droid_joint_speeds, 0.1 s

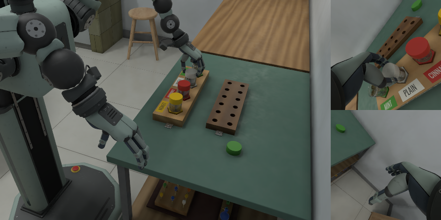R joints 152 51 46 117 62 -4 -29, 491 -265 231, 0 0 -100, 100 0 0, 81, tips 13 -10 103, 18 89 104, 3 90 105, -11 90 102. L joints 152 25 -16 124 -3 13 -27, 467 338 89, 1 0 -100, -100 -5 -1, 39, tips 13 -13 104, 20 -65 105, 5 -65 105, -8 -36 47. Torso joints 668. Base. Camera 713 -635 667, -27 75 -61, 93 36 3

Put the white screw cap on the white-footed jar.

[0.00, 0.01, -0.01, -0.01, 0.00, 0.00, -0.02, 0.00, 0.000, 0.000, 0.000, 0.000, 0.000, 0.000, 0.000, 0.000, 0.000, 0.000, 0.000, 0.000, -0.18, 0.41, -0.23, -0.71, -0.90, -1.48, -1.88, 0.70, 0.000, 0.000, 0.000, 0.000, 0.000, 0.000, 0.000, 0.000, 0.000, 0.000, 0.000, 0.000, -0.001, 0.000, 0.000, 0.00]
